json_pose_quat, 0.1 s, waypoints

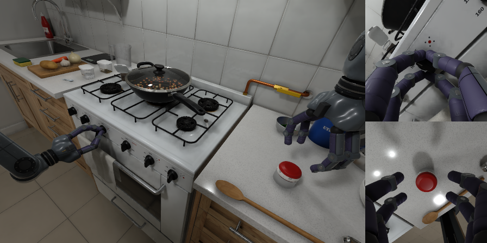R 712 -401 1035, 0 0 -100, -69 -72 0, 79, tips 22 -49 176, 22 49 176, -22 49 176, -22 -49 176. L 519 330 838, 100 0 0, 0 -60 -80, 0, tips 22 7 176, 22 -9 176, -22 -9 176, -22 6 176. Camera 224 -290 1352, 69 43 -58, 57 -82 8
{"right": {"position": [0.712, -0.401, 1.035], "rotation": [0.002, -0.927, 0.374, 0.000], "gripper": 0.079, "thumb": [0.022, -0.049, 0.176], "index": [0.022, 0.049, 0.176], "middle": [-0.022, 0.049, 0.176], "ring": [-0.022, -0.049, 0.176]}, "left": {"position": [0.519, 0.330, 0.838], "rotation": [0.317, -0.632, 0.317, -0.632], "gripper": 0.000, "thumb": [0.022, 0.007, 0.176], "index": [0.022, -0.009, 0.176], "middle": [-0.022, -0.009, 0.176], "ring": [-0.022, 0.006, 0.176]}}

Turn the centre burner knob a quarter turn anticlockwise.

{"right": {"gripper": 0.080, "index": [0.022, 0.050, 0.176], "middle": [-0.022, 0.050, 0.176], "ring": [-0.022, -0.050, 0.176]}, "left": {"position": [0.520, 0.330, 0.838], "rotation": [0.133, -0.694, 0.134, -0.695], "thumb": [0.022, 0.003, 0.175], "index": [0.022, -0.005, 0.174], "middle": [-0.022, -0.004, 0.174], "ring": [-0.022, 0.003, 0.174]}}
